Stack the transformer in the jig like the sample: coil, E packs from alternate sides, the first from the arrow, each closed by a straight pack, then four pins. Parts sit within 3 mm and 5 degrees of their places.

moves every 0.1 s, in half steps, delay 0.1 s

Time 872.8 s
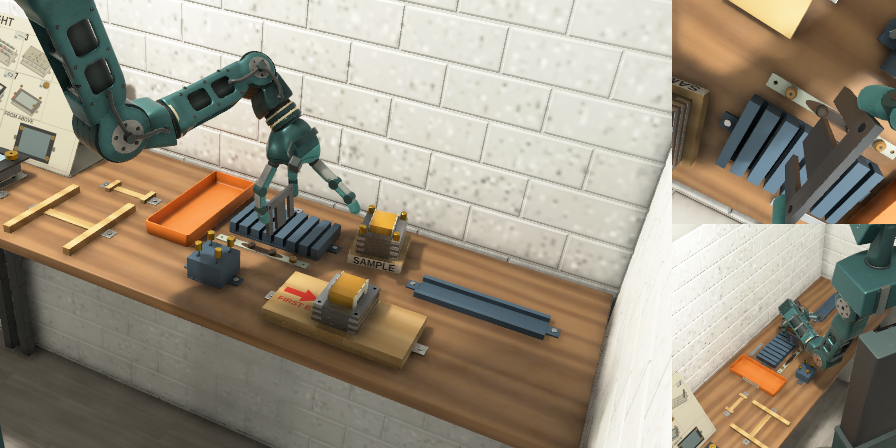C531 R495668535512599494410514541144t500384631i554531653m446531653e422622502

R552486391493500487500
R554490391493500487500
R550496399495500489500
R544500412495500489500
R531508435495500491500
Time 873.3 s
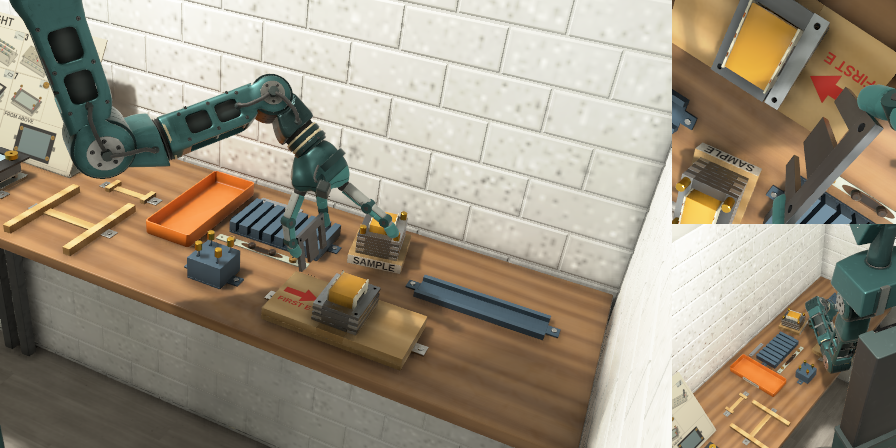C531 R509666507522597490412524540144t500384631i554531653m446531653e421623494

R519514458
R508510481498500498500
R503504494
hold
hold
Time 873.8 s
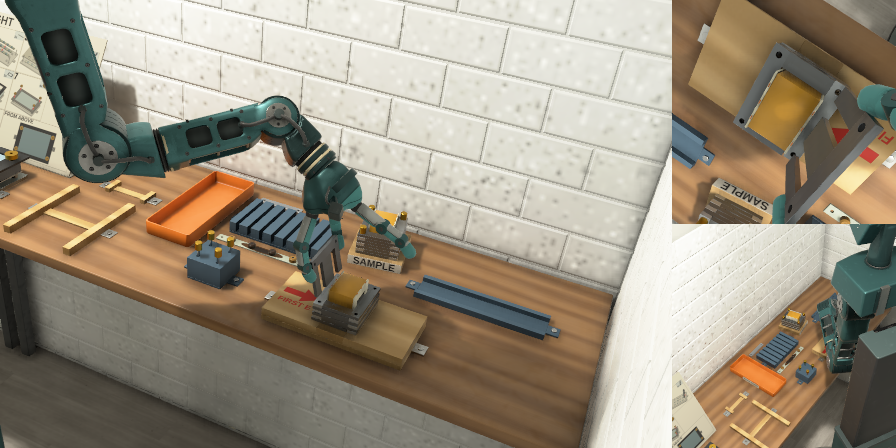C531 R513668499525596488412528540144t500384631i554531653m446531653e421623493

hold
hold
R504508500500498500500
R506518503
R495520508
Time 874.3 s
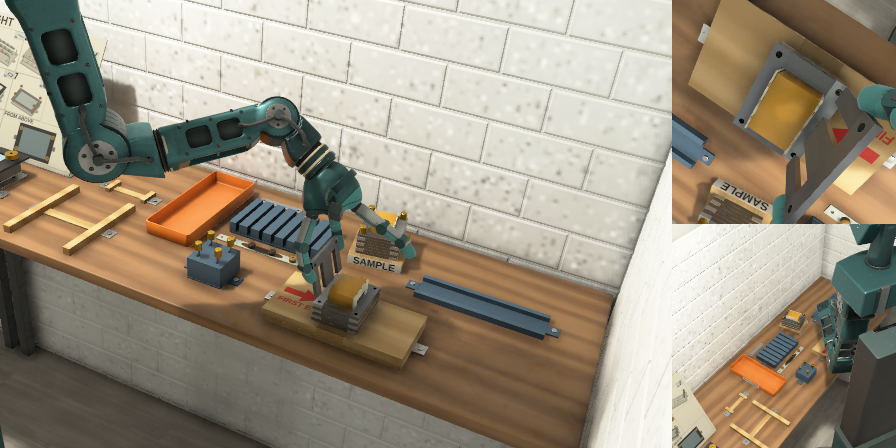C531 R514670500525596488412528539144t500384631i554531653m446531653e421623493

R483516510
R473516511
R470522513
R475528511
R485530508
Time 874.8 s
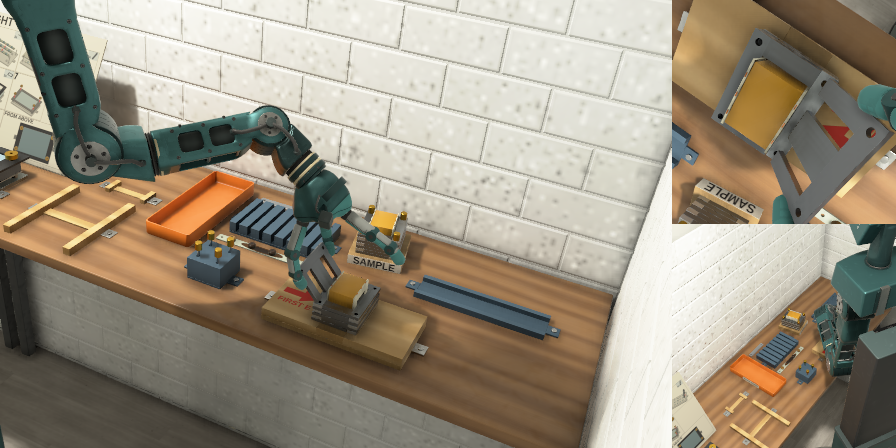C531 R509675502525596488412528539144t500384631i554531653m446531653e417624492

R494528503
R500522500
R502512498
hold
R500500500
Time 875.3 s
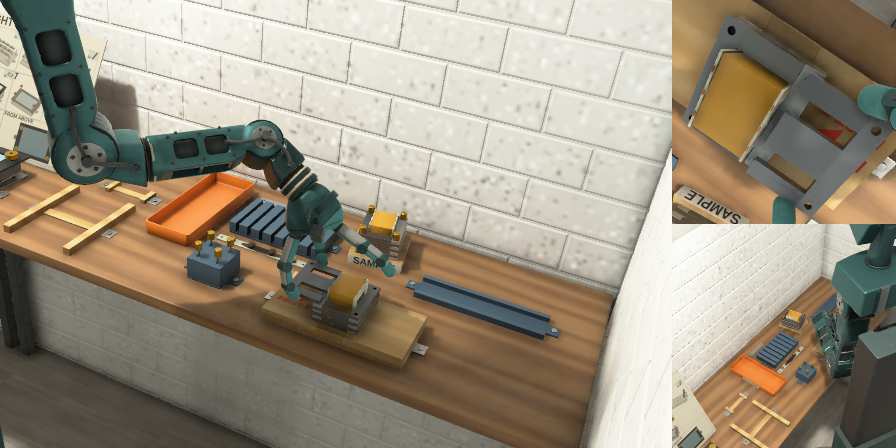C531 R508680503525596488412528539144t500384631i554531653m446531653e416624492

hold
hold
R504498496
R509498495
R511498493
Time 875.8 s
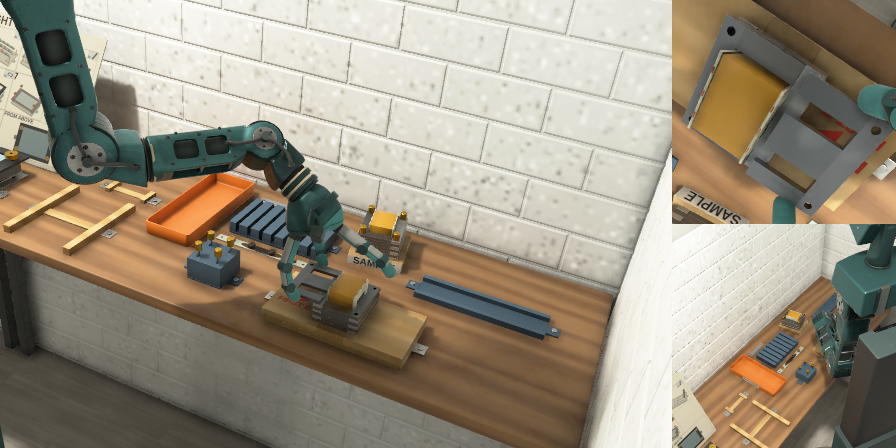C531 R508680502525596488412528539144t500384631i554531653m446531653e417624492

R511498493
R511498493
R511498495
R510498497
R511498495
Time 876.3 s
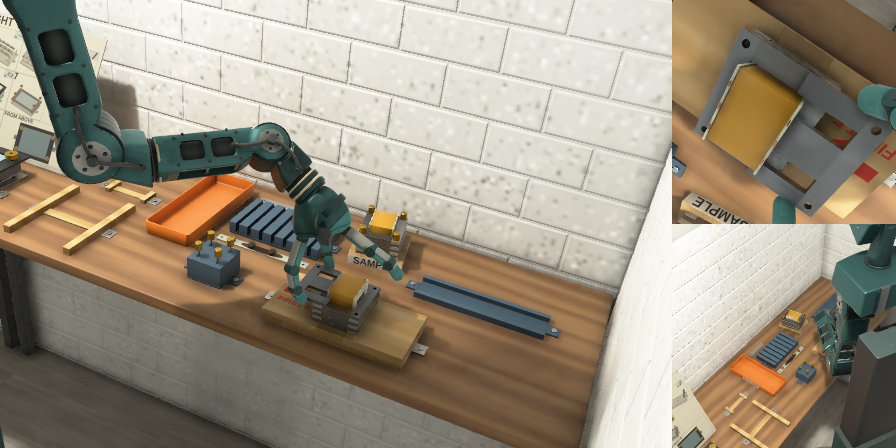C531 R511680501525596488412528539144t500384631i554531653m446531653e419624493

R511498495
R511498495
R511498495
R511500495
R511500495
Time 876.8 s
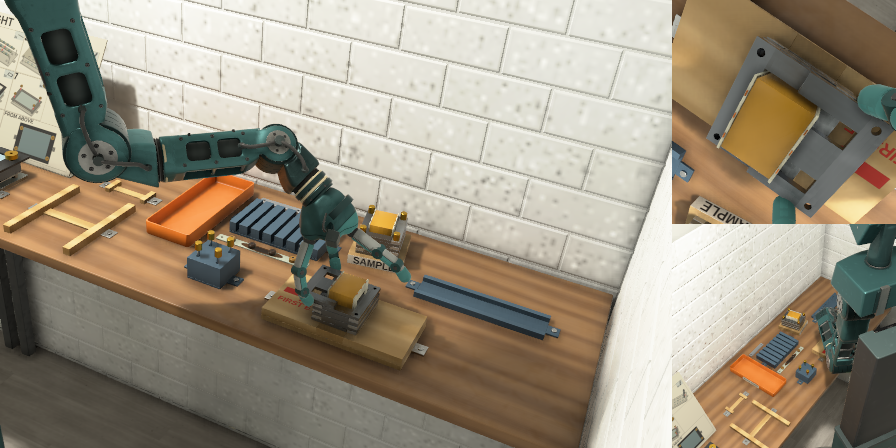C531 R514680500525596488412528539144t500384631i554531653m446531653e421623493

R511498495
R511498495
R511500495
R511500495
R511498495
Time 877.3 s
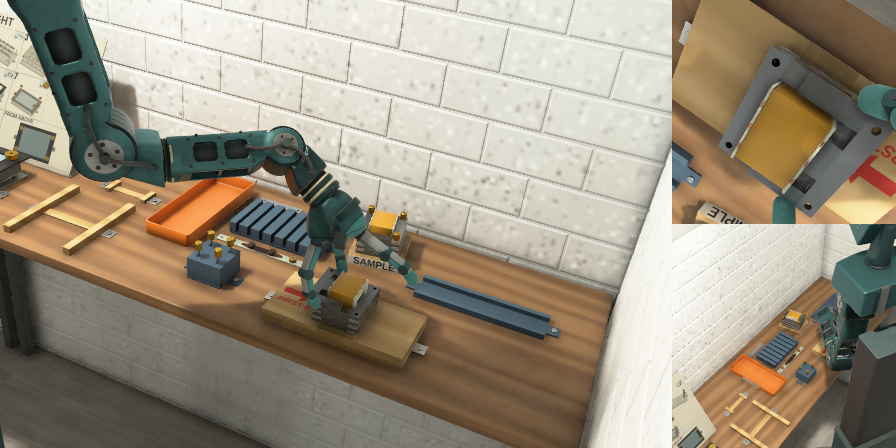C531 R517680498525596488412528539144t500384631i554531653m446531653e424623493

R511498495
R511500495
R511500495
R508498497
hold
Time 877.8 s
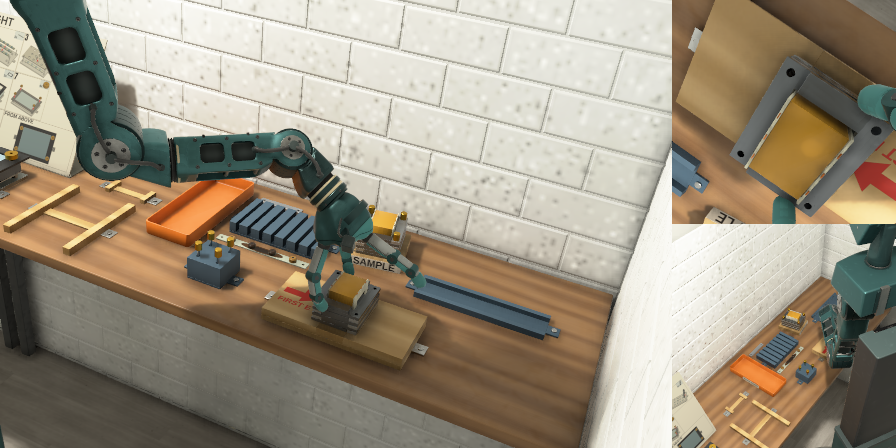C531 R519680497525596488412528539144t500384631i554531653m446531653e426622494

hold
hold
Rt500510509i504502501m493504500
Rt500515512i512507497m491505499
Rt500515512i512507497m489506498
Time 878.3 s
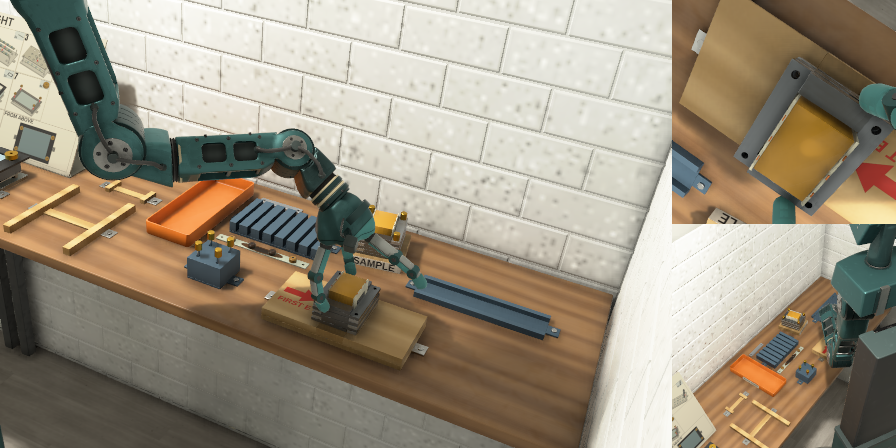C531 R520680497525596488412528539146t500396641i561535653m440535653e426622494

R500502500t500516510i512507496m495503499
Rt500513508i512507496m499500500
Rt500509504i512507495m502499500
Rt500505502i512507494
Rt500503501i512507494
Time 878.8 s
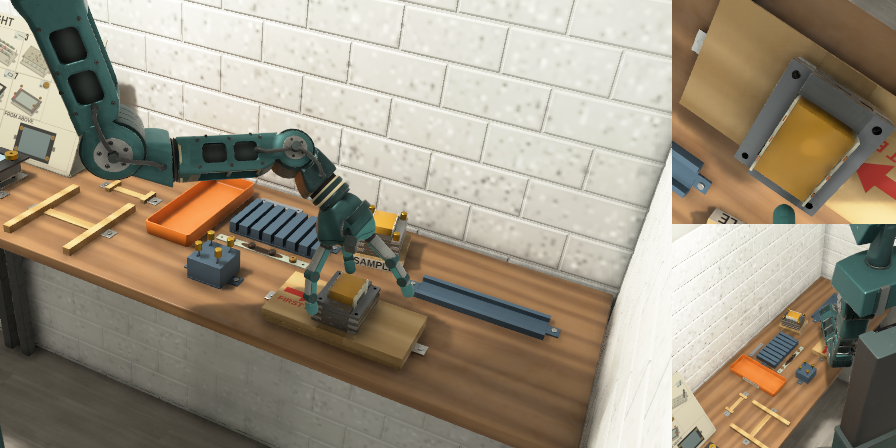C531 R520680497525596488412528539148t500412651i579546645m438536652e426622494

Rt500504501i510506495
Ri507504496
Rt500503500i506503496
Rt500503500i505503497
R498496502t500503501
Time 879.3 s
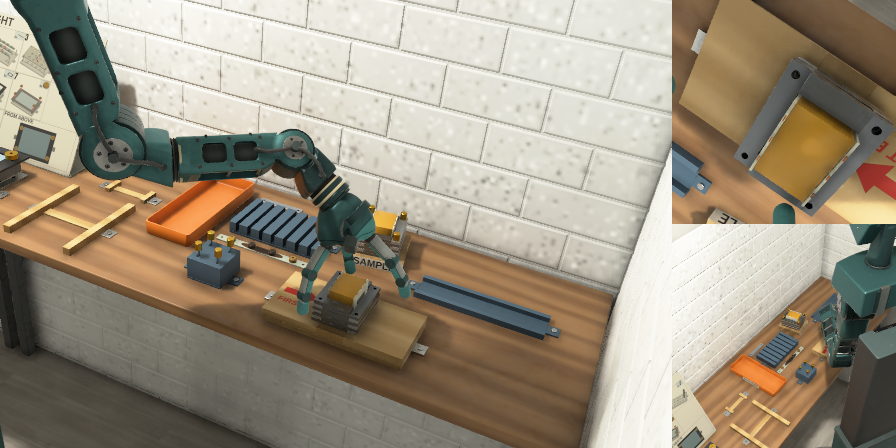C531 R520680497525596488412528539148t500417651i590552640m438536652e426622494

R492484513502496502500t500504501i504502498
R487474531502494504500i504502498
R475474558501490506500i504502498
R464480585501484508500t500502500i504502497
R454488604503480510500i504502496
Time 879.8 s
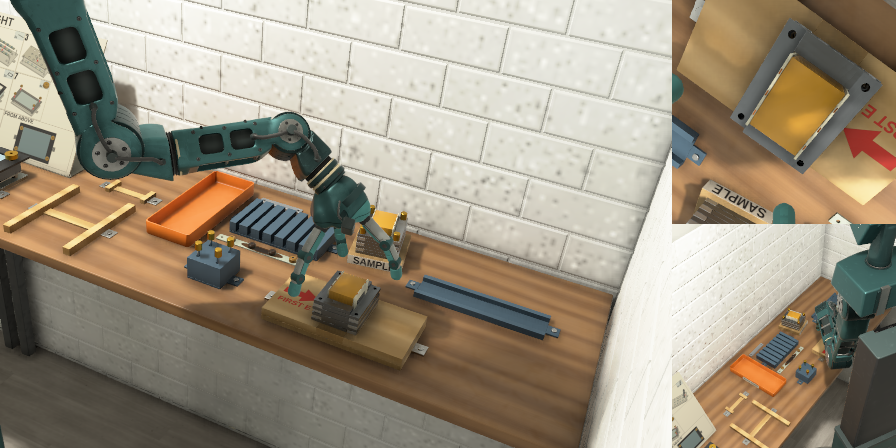C531 R515675508522597491408524532148t500421652i596555636m438536652e424622495

R451492611503480510500t500502500
R449496615503480512500t500502500
R449500617503480512500t500502500
R451504613503480512500t500502500
R454506610503480512500t500502500
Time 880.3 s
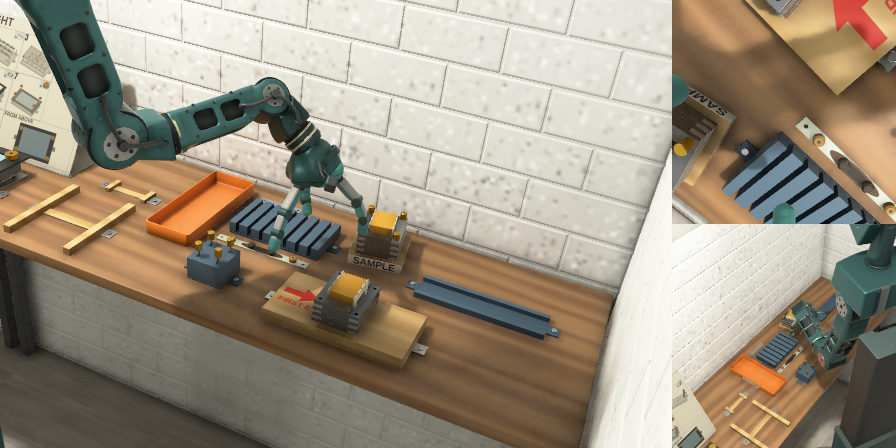C531 R501674538514599496402514515148t500424652i596555636m438536652e424621503

R454508608503480512500t500502500
R452510609501480512500t500502500
R451514613501480512500t500503500
R451520613501480512500t500503500
R454526606501480512500t500503500
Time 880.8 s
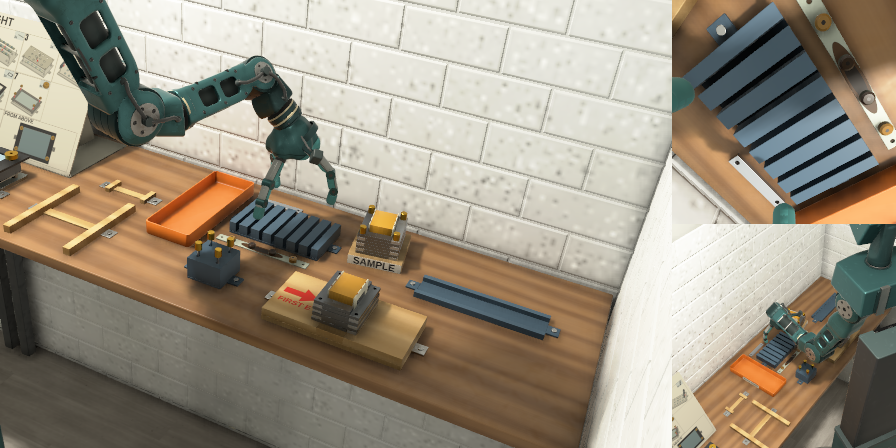C531 R487679570503600497400503495148t500429652i596555636m438536652e428617516

R459532594501482510500t500503500
R470536567501488506500t500503500
R482534538500494504500t500503499
R492522515t500503499
R500506504502498500500t500504499
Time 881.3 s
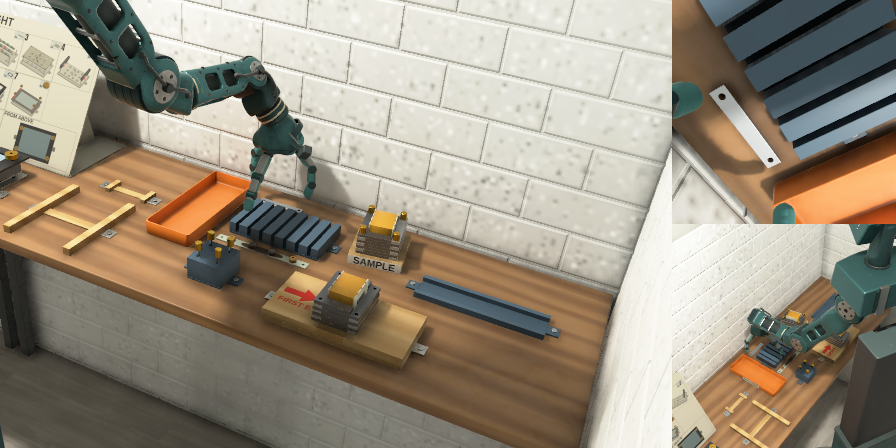C531 R481686583498600496401498488148t500434652i596555636m438536652e431610528

Rt500505500
Rt500505500
Rm505497500
Rt500501500
hold
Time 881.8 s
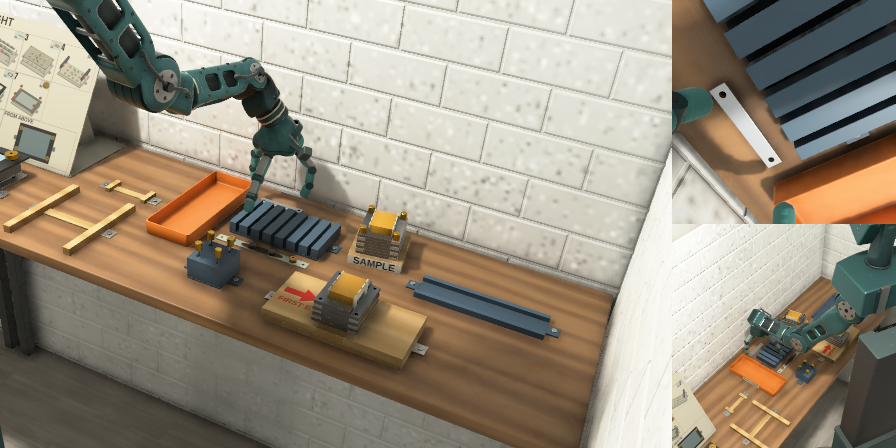C531 R481686583499600497401498487142t500440651i596555636m442534652e431611528

hold
hold
hold
Rt500499500
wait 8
R502520502t500499500
R504540502498502500500
R504546502
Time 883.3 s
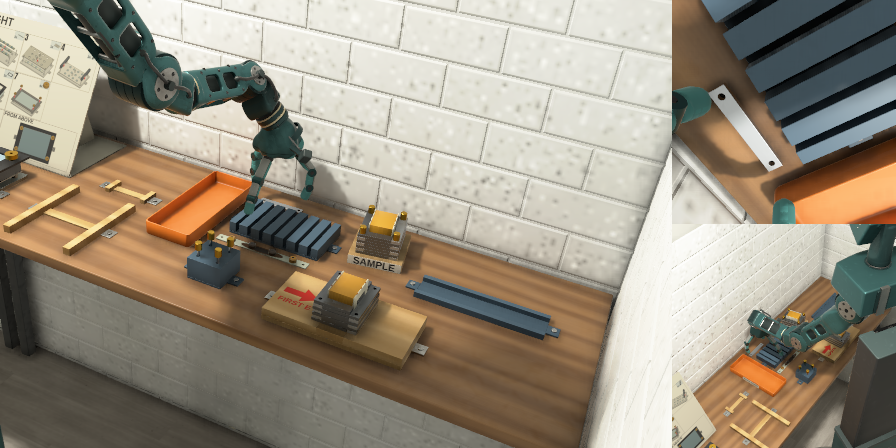C531 R482690583498600496401498487143t500438651i596555636m443533652e432609530

R502538502
R500524500
hold
hold
hold
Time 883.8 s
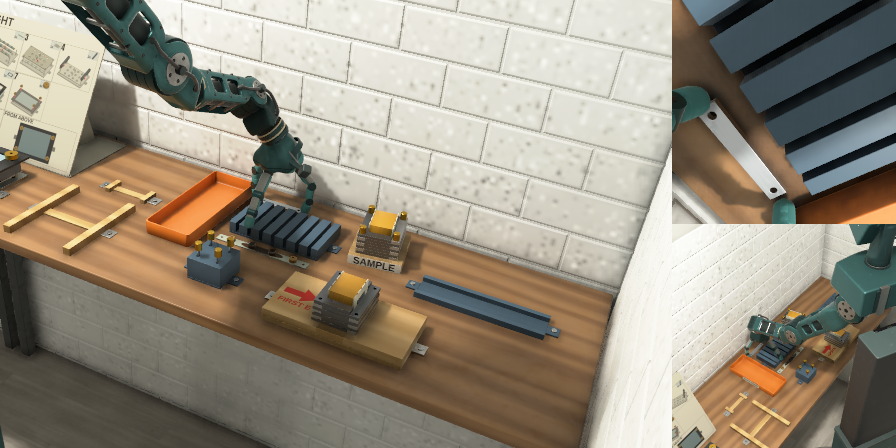C531 R482695583499600496401498488143t500438652i596555636m443533652e434606534

Rt500509499m509495500
Rt500510500m514492501
Rt500509499m513492500
Rt500508499m511493500
Rt500509499m514492499
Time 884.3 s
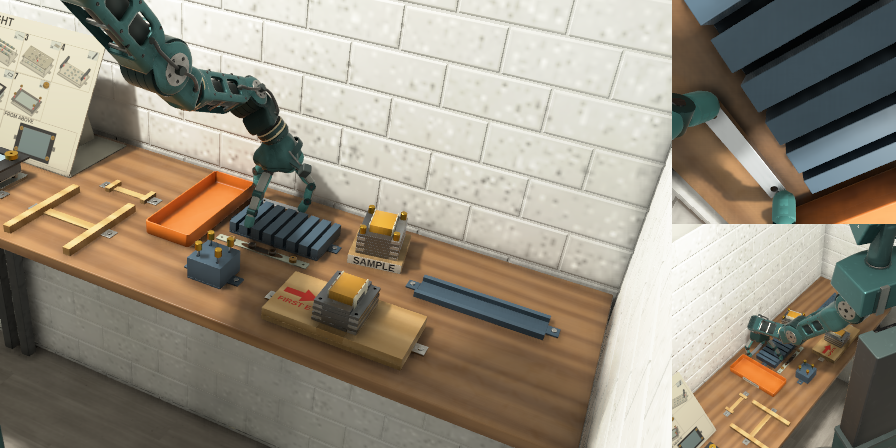C531 R482695583499600496401498488132t500444651i596555636m451528653e434606533

Rt500512499
Rt500514499
Rt500516499
Rt500517499
hold
hold
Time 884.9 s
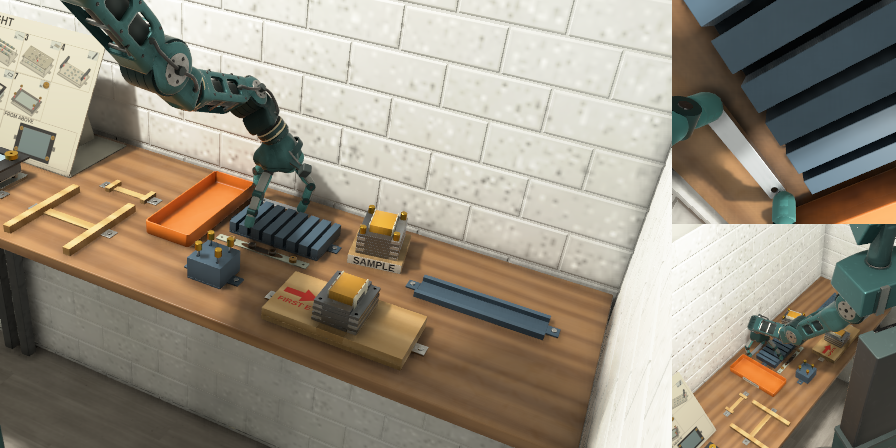C531 R482695583499600496401498488132t500447652i596555636m450529653e434606533

R502480496500504500500
R505458489500508500500
R513446471502516500500
R519446452502526502500
R530450433500536502500
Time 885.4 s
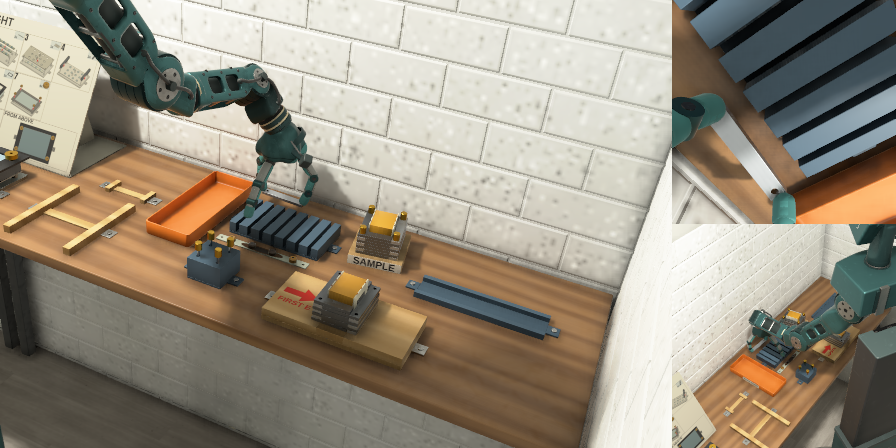C531 R485684576498600498400498503132t500448652i596555636m449530653e431612526

R537456420500542500500
R545462402500550498500
R548466393500556498500
R551470387500560500500
R551474385500560500500
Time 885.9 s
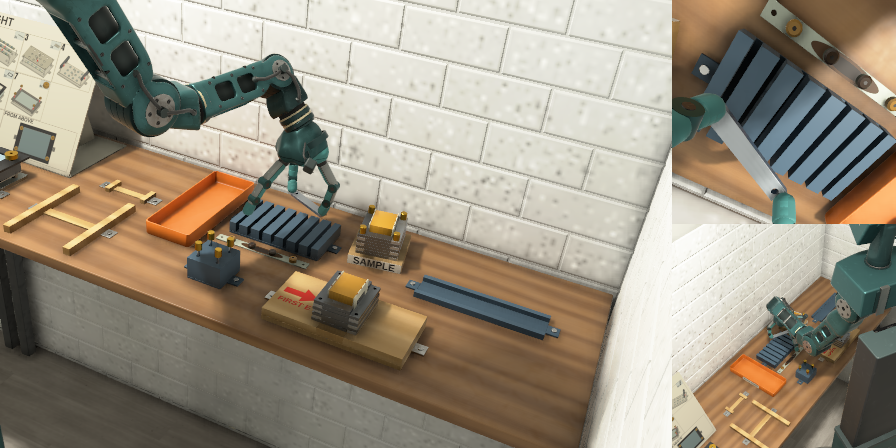C531 R497675549498600500413498549132t500448652i596555636m449530653e433616514

R553478385500560500500
R551484387498558498500
R548486395498554498500
R543490404498550500500
R538492414498546500500
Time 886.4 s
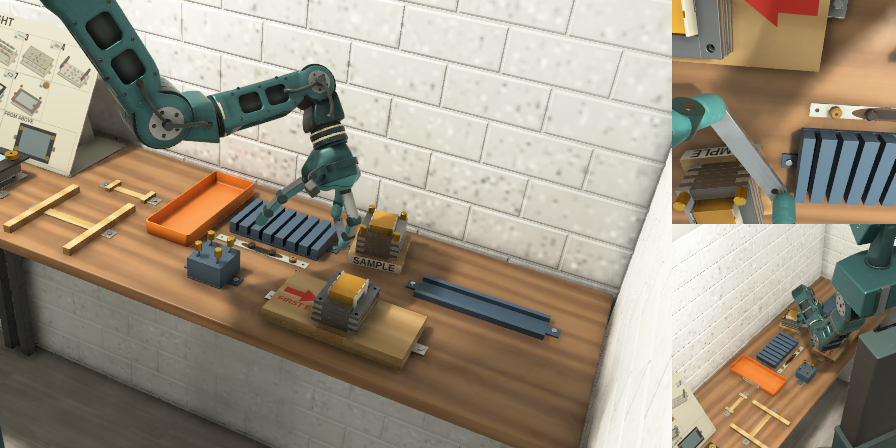C531 R508671524498600501443498582132t500448652i596555636m449530653e441615507

R535496419498542498500
R535498423498540498500
R535502423498540500500
R534504425498538500500
R530510433500534498500
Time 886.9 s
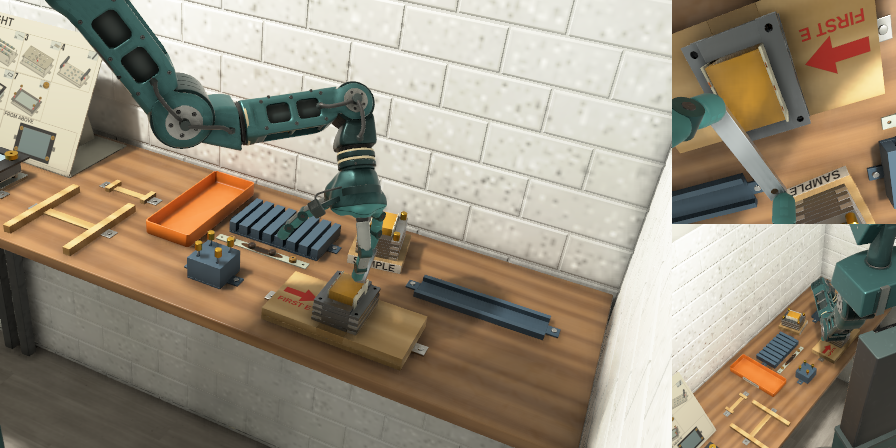C531 R518672503499600500477499597132t500448652i596555636m449530653e451611501

R515520455500524498500
R500526480498514500500
R494518495
hold
hold
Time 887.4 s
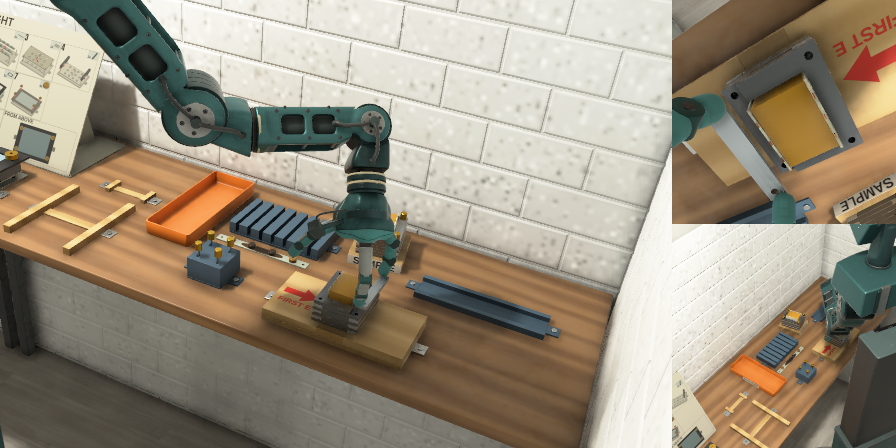C531 R519676497499600500489500599132t500448652i596555636m449530653e454609499

hold
R494504499503498506500
R490508499507496513500
R492512497507496511500
R496516500505496507500
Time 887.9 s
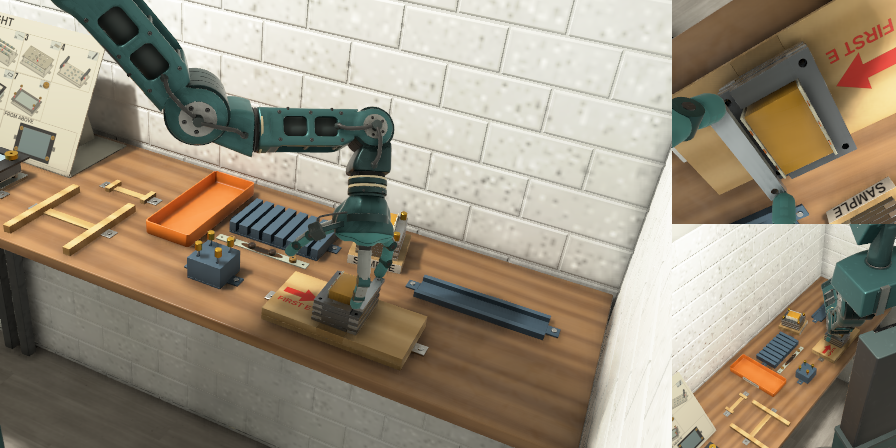C531 R518678497493600504487495599132t500448652i596555636m449530653e456608499

R496514500
R496508502
R496504502
hold
hold
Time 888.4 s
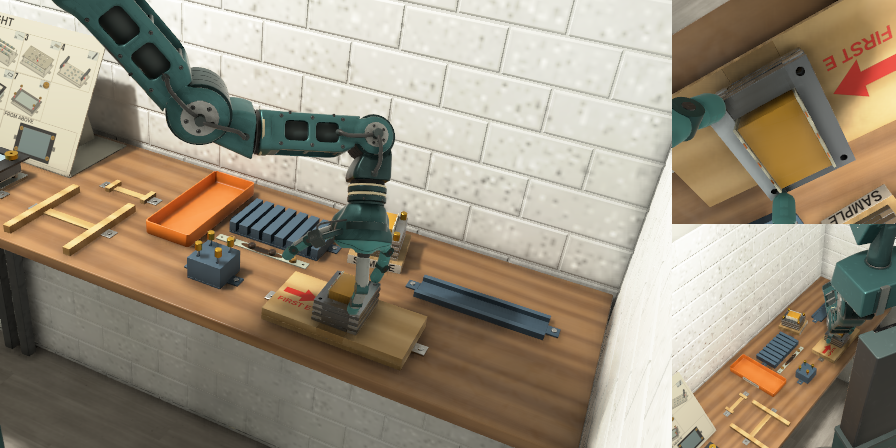C531 R517680497492600504486495599132t500448652i596555636m449530653e456608499

Rt500491500m490506499
Rt500490500m487508498
Rt500488500m485509497
Rt500490500m492505499
Rt500493500m500500501
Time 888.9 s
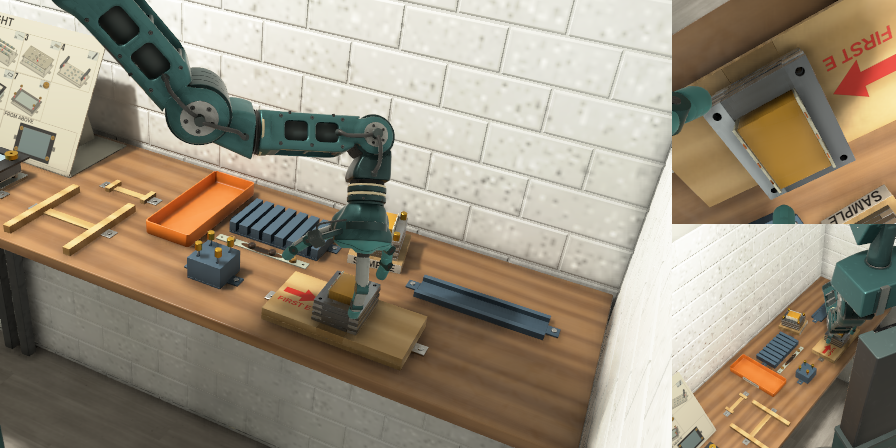C531 R517680497492600504486495599148t500434653i596555636m434538651e456608499

Rt500495500
Rt500497500m504498501
hold
hold
R494486503500498500500t500499500i472484516m505497500
R487474507500494500500t500504500i467481516m509495500
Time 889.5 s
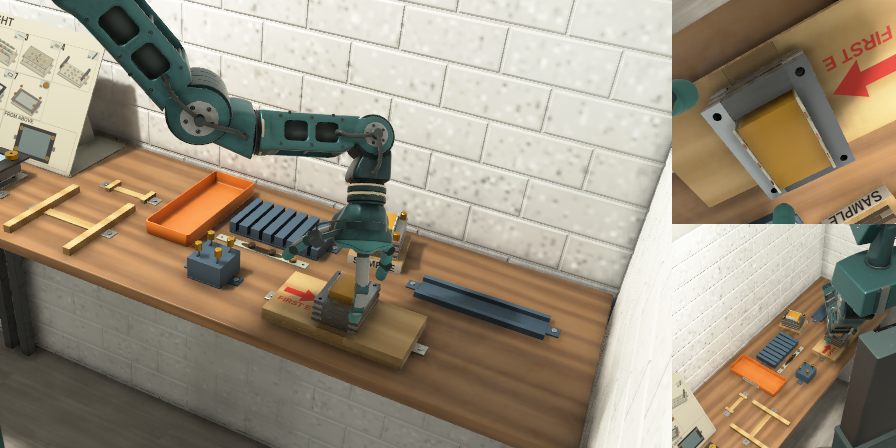C531 R516679497492600504486495599147t500430652i591553640m439535652e455608499

R474472515498488500500i470483512m511494500
R463478524498482500500i482490504m511494500
R448482532500478498500t500502500i487492501m511494500
R439484538500474498500t500502500i488493500m511494500
R429486542498468498500t500505500i489494500m511494500
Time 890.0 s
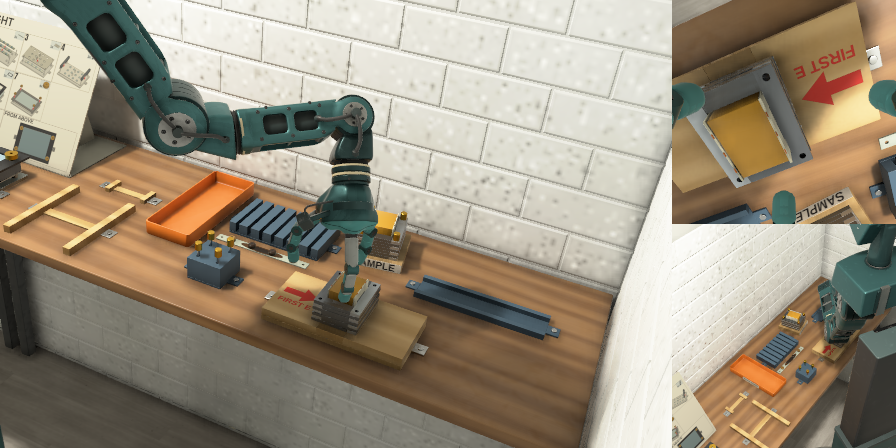C531 R507673503493600503472495596105t500435653i556532652m454526652e442616499

R422486546498466496500t500508500i489494500m510494500
R412490553500462496500t500510500i489494500m510494500
R403492560500458496500t500510500i489494500m510494500
R399496561500454496500t500510500i490494500m510494500
R399500559502456496500t500511500i490494500m510494500
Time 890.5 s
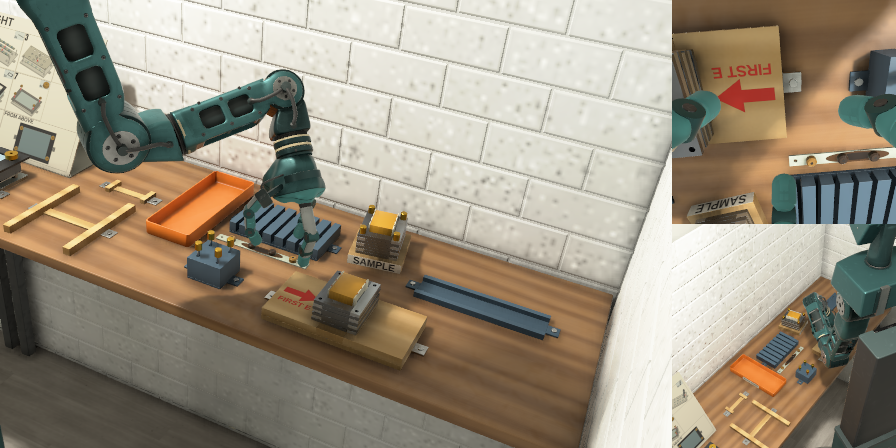C531 R485670516497600499441499581072t500448653i540523652m470517652e419623496

R409506554502460498500t500512500i490494500m510494500
R426512546502466498500t500512500i490494500m509495500
R448518532502476498500t500512500i490494500m504497500
R468520521502486500500t500512500i490494500m503498500
R485514510502492500500t500512500i490494500m502499500
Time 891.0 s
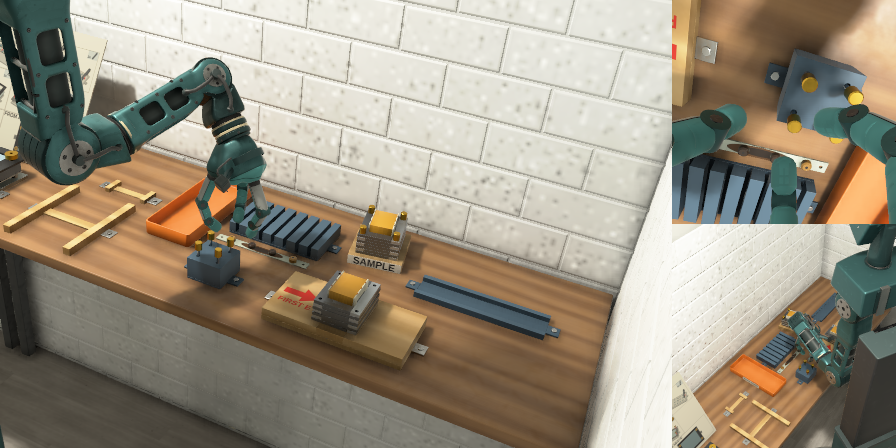C531 R465673528500600499420500560039t500467653i525514652m482510653e407625490

Rt500513500i496497500
Rt500506500i496498500
Rt500501500i499499500m501499500
R502502502t500503498i493496497m505497497
R504516504t500502500i499499500m500500499
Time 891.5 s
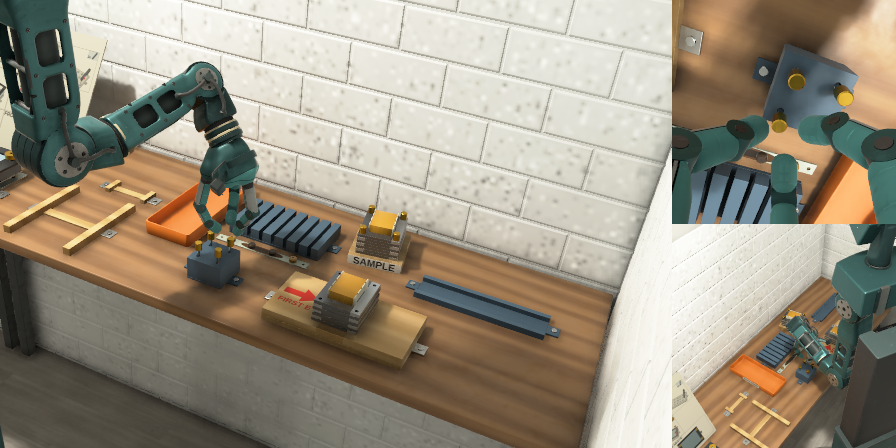C531 R464674529500600500418500558021t500479652i516509652m485509652e407625489

R508530505t500502500m499501500
R506536505500502500500
R502532502m499501501
R500520500
hold
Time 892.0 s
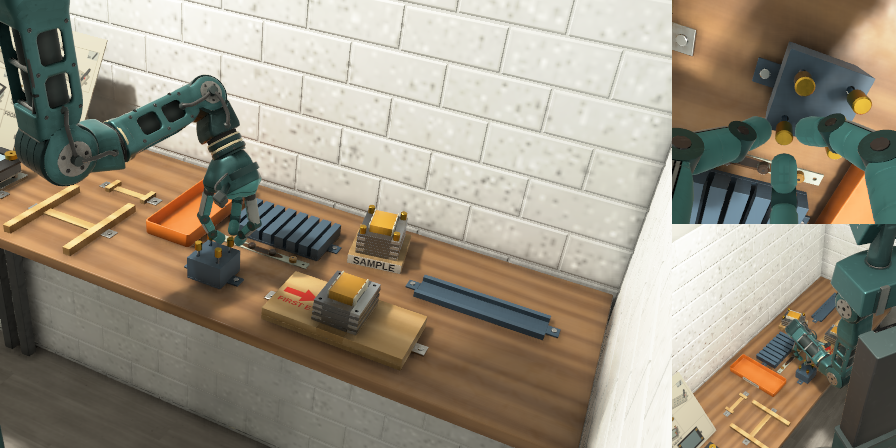C531 R465681529500600500419500558021t500481652i516509652m484509652e408625490

hold
hold
Rt500507500i492495499m507496500
hold
Ri491495498m508495498
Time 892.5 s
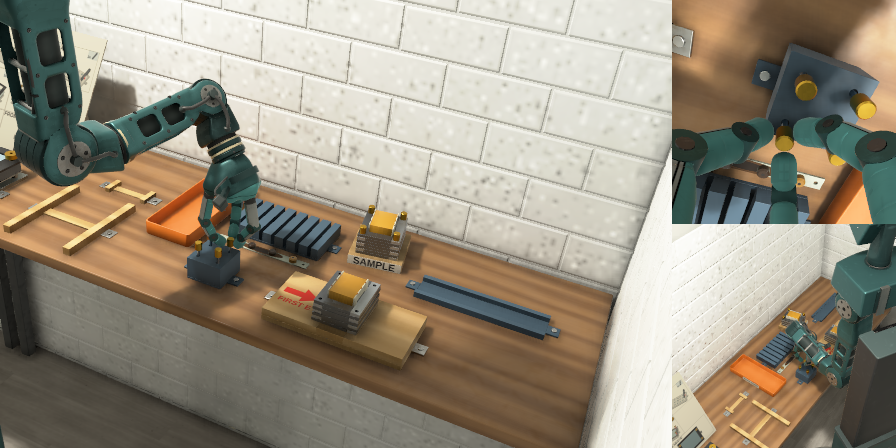C531 R465682529500600500419500558011t500486653i511507652m488507653e408625490

Rt500503500i490494497m510494497
Rt500505499i490494495m510494496
Rt500507498
R500502500t500509497
Rt500510495
Rt500511494
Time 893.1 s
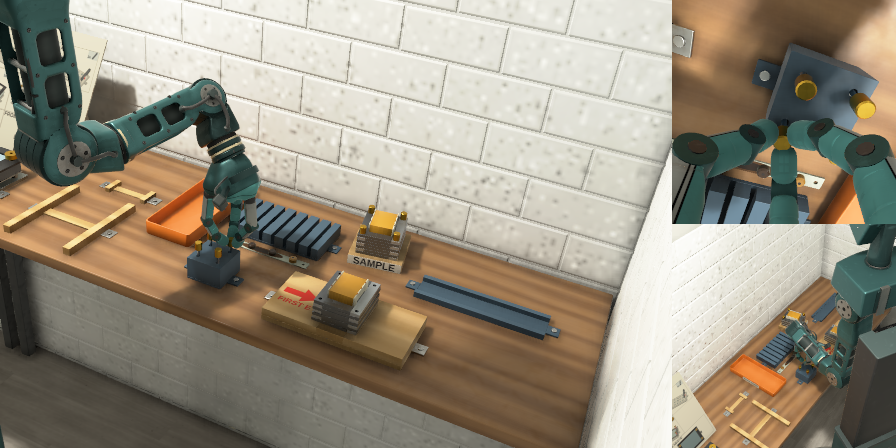C531 R465681529500600500419500558008t500487654i510506653m490506653e408625490

hold
hold
R500480500
R500456500
R502442500
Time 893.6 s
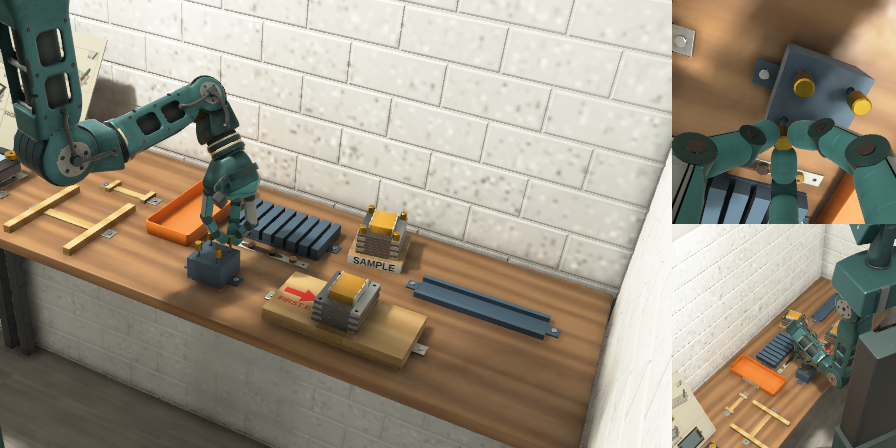C531 R465676529500600500419500559008t500487653i510506653m490506653e408625490

R507440495
R527446475
R551454453500502500500
R576462430500504500500
R592468416502504498500
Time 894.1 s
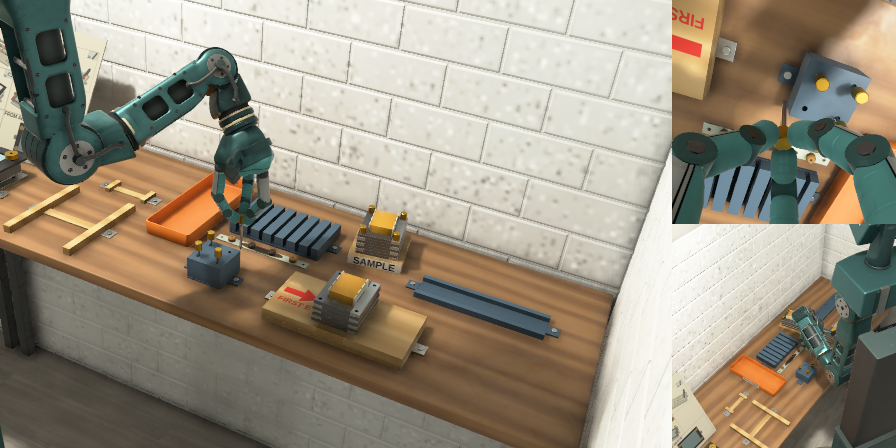C531 R475664521499600501420499560008t500487653i510506653m490506653e411624492

R599478408502504498500
R601484407500504498500
R597494410500504498500
R587502419500504498500
R567512439
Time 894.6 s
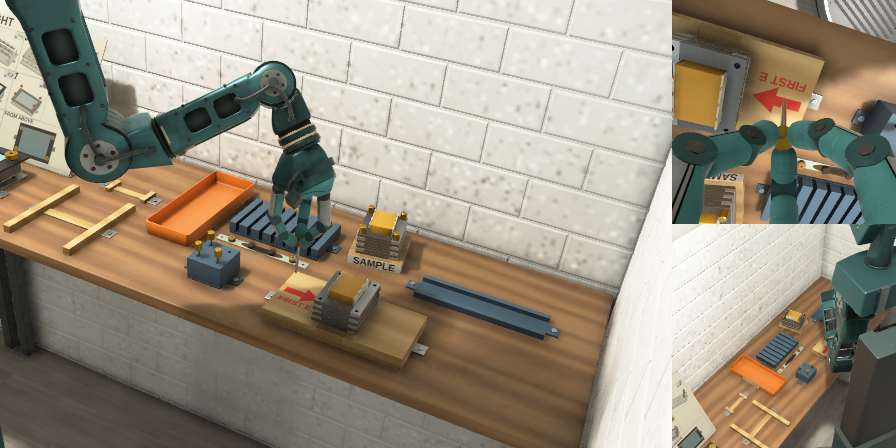C531 R502661496500600503422498563008t500487653i510506653m490506653e425623493

R545520461
R520516482
R505506494
hold
R500500502500502498500
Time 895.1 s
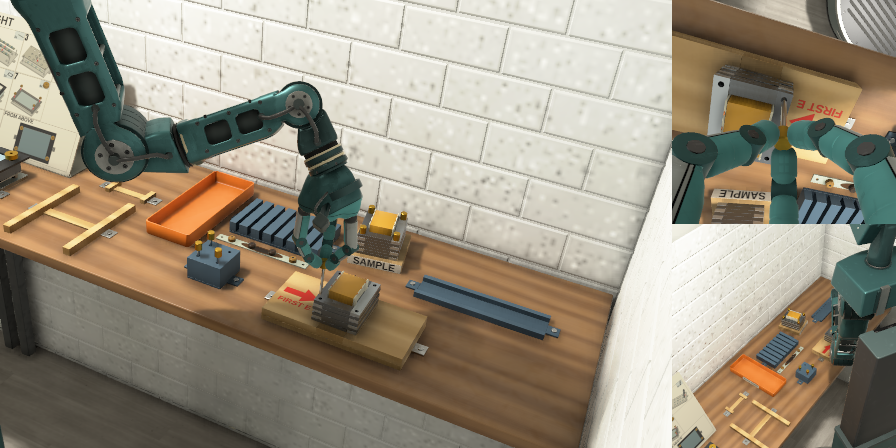C531 R506664492500600502422499563008t500487653i510506653m490506653e428622492

hold
hold
hold
R498502500502500498500
R498506500506500499500
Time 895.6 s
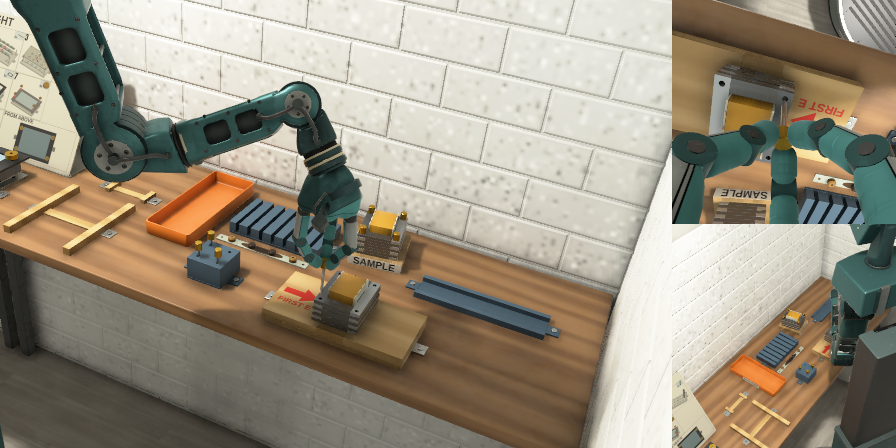C531 R506664492502600503423499563008t500487653i510506653m490506653e428622492

R498508498
R500508498
R500508500
R500508500
R500508500
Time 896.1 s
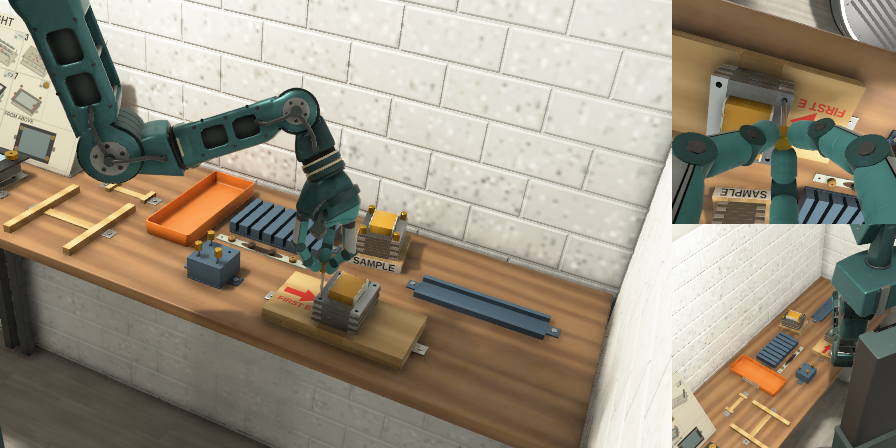C531 R506666492502600505422498563008t500487653i510506653m490506653e427622491

R500510500
R500512500
R500512500
R500512500
R500512500
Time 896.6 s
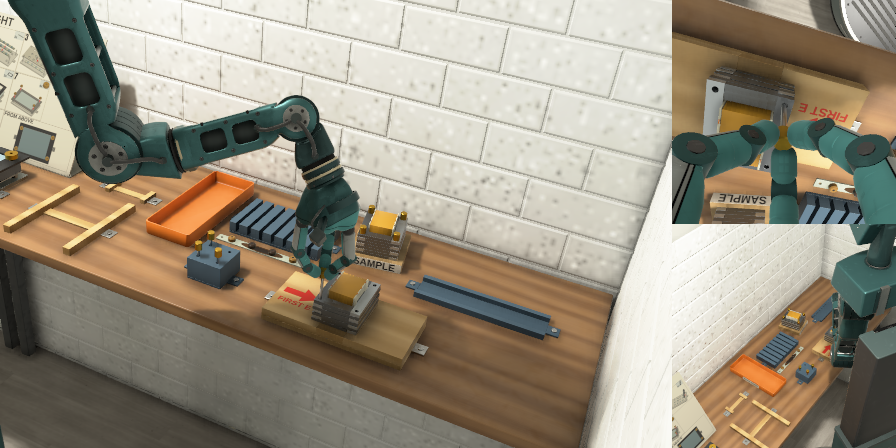C531 R506669492502600505423498563008t500487653i510506653m490506653e427622491

R500510500
R500510500
R500512500
R500512500
R500512500
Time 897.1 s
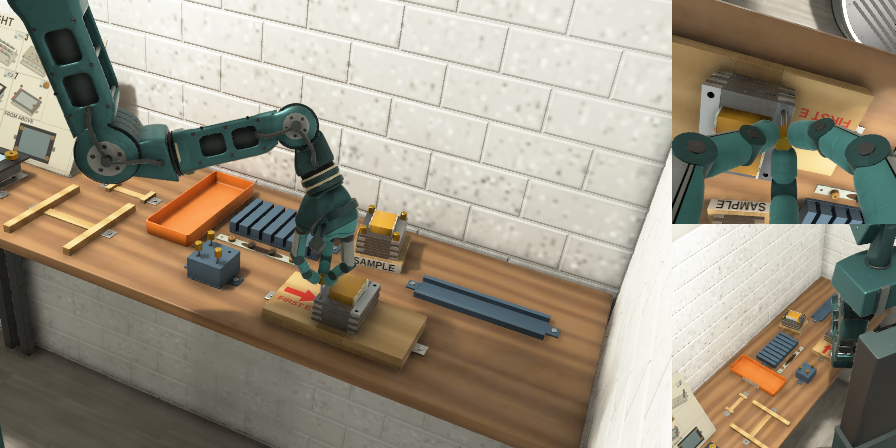C531 R506672492502600505423498563008t500487653i510506653m490506653e426622491

R500512500
R500512500
R500512500
R500512500
R500512500
